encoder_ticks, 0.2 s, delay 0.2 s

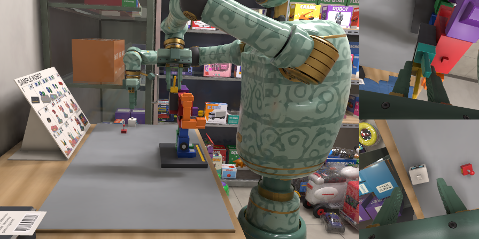R joints 82 54 -78 76 -133 108 171, 540 -396 110, 0 0 -100, 8 100 0, 58. L joints 122 -5 -104 88 -107 125 -46, 380 -8 257, -1 41 -91, -100 -3 0, 24. Torso joints 354. Base. Camera 436 1020 416, -7 -97 -25, -100 6 5
2981,2658,1164,2913,540,3276,3999,58,3440,1991,864,3049,826,3474,1524,24,354,0,0,2048

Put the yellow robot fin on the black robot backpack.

2981,2658,1164,2912,540,3276,3999,58,3431,1990,861,3051,823,3467,1531,0,354,0,0,2048
